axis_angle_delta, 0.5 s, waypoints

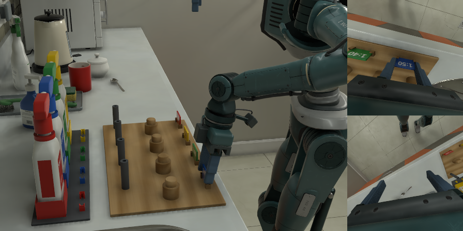R 371 -190 317, 0 0 -100, 0 100 0, 110. L 291 426 36, 19 6 -98, -30 95 0, 49. Base. Camera 239 1368 569, 12 -92 -38, -99 -13 0

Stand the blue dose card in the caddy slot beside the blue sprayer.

left position: 1.3 -0.1 3.5; rotation: -0.31 0.62 -0.72 0.1; gripper: 3.9
base: 0.0 0.0 0.0
